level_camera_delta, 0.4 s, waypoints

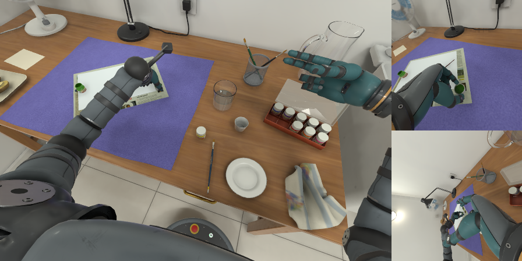R 218 236 308, -97 -17 17, 8 43 90, 96, tips 15 -12 123, 24 105 124, 6 106 125, -10 40 67, -21 38 63. L -147 482 502, 28 94 20, 59 0 -81, 16, tips 15 -24 124, 15 -67 126, 7 -44 66, -10 -41 60, -21 -41 54. Camera 1281, 0 85 53, 100 0 0

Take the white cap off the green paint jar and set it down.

R495496499493496508481t500512501i500484501m500486500r500500499l500501497 L500500500500500500485t500494499i501506499m500500500r500500500l501500501
